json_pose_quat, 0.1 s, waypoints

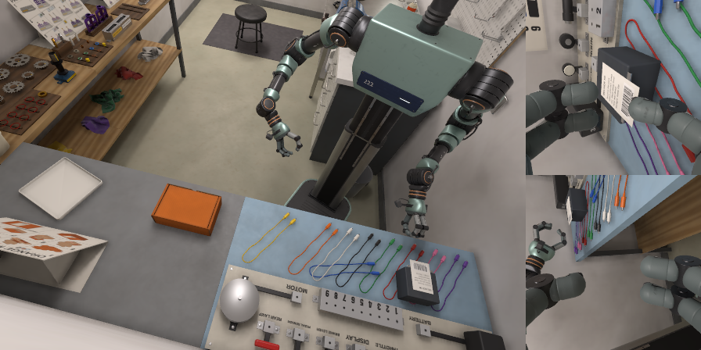R 315 -192 1036, 20 87 -45, 9 -47 -88, 40, tips 0 -29 130, 12 28 131, -12 28 131. L 337 368 1005, 76 40 -51, -45 -24 -86, 22, tips 0 20 130, 12 -19 131, -12 -19 130. Base. Camera 1027 47 1914, -50 -26 -83, -59 80 10
{"right": {"position": [0.315, -0.192, 1.036], "rotation": [0.512, -0.852, 0.015, -0.110], "gripper": 0.040, "thumb": [0.000, -0.029, 0.130], "index": [0.012, 0.028, 0.131], "middle": [-0.012, 0.028, 0.131]}, "left": {"position": [0.337, 0.368, 1.005], "rotation": [0.422, -0.744, 0.451, -0.256], "gripper": 0.022, "thumb": [0.000, 0.020, 0.130], "index": [0.012, -0.019, 0.131], "middle": [-0.012, -0.019, 0.130]}, "base": [0.000, 0.000, 0.000]}

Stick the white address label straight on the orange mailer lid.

{"right": {"position": [0.315, -0.193, 1.036], "rotation": [0.513, -0.851, 0.016, -0.109], "thumb": [0.000, -0.029, 0.129]}, "left": {"position": [0.337, 0.367, 1.006], "rotation": [0.422, -0.744, 0.451, -0.255], "gripper": 0.023, "thumb": [0.000, 0.021, 0.129], "middle": [-0.012, -0.019, 0.131]}, "base": [-0.036, 0.084, -0.044]}
